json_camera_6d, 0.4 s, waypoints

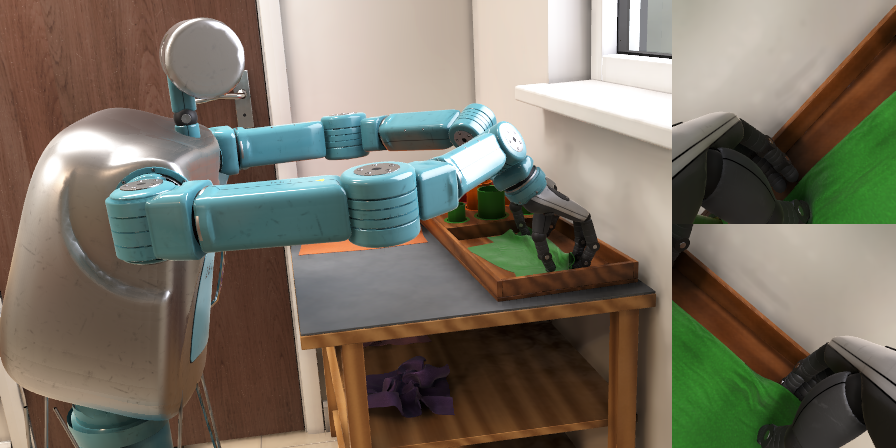R 359 62 1159, 9 96 27, 100 -9 1, 20, tips 15 29 124, 21 64 125, 4 65 125. L 365 10 1338, 9 96 28, -100 10 -1, 20, tips 15 -30 124, 21 -64 125, 4 -65 126. Base. Camera 442, -9 -96 -28
{"right": {"position": [0.359, 0.062, 1.159], "rotation": [-0.036, -0.272, 0.962, 0.996, -0.093, 0.011], "gripper": 0.020, "thumb": [0.015, 0.029, 0.124], "index": [0.021, 0.064, 0.125], "middle": [0.004, 0.065, 0.125]}, "left": {"position": [0.365, 0.010, 1.338], "rotation": [0.036, 0.276, -0.961, -0.995, 0.098, -0.009], "gripper": 0.020, "thumb": [0.015, -0.030, 0.124], "index": [0.021, -0.064, 0.125], "middle": [0.004, -0.065, 0.126]}, "base": [0.000, 0.000, 0.000]}

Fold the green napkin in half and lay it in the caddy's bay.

{"right": {"position": [0.357, 0.031, 1.151], "rotation": [-0.027, -0.274, 0.961, 0.996, -0.092, 0.002], "gripper": 0.021, "thumb": [0.015, 0.028, 0.125], "index": [0.021, 0.064, 0.125], "middle": [0.004, 0.065, 0.125]}, "left": {"position": [0.364, -0.021, 1.329], "rotation": [0.027, 0.276, -0.961, -0.995, 0.095, -0.001], "gripper": 0.020, "thumb": [0.015, -0.030, 0.124], "index": [0.021, -0.064, 0.125], "middle": [0.004, -0.065, 0.125]}, "base": [0.000, 0.000, 0.000]}
